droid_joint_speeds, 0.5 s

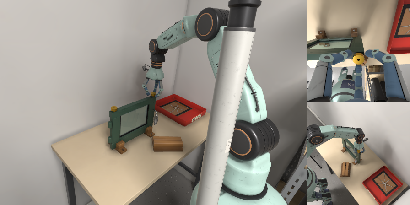R joints -2 27 86 0 60 108, 534 19 1012, -1 0 -100, -27 -96 0, 39, tips 0 -28 146, 24 14 146, -24 14 147. Torso joints 274. Base. Camera -270 519 1450, 75 -48 -46, -48 -87 11

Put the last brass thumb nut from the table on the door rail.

[0.00, 0.00, 0.01, 0.01, -0.01, -2.26, 0.72, 0.000, 0.000, 0.000, 0.000, 0.000, 0.000, 0.000, 0.000, 0.000, 0.000, 0.000, 0.000, 0.000]
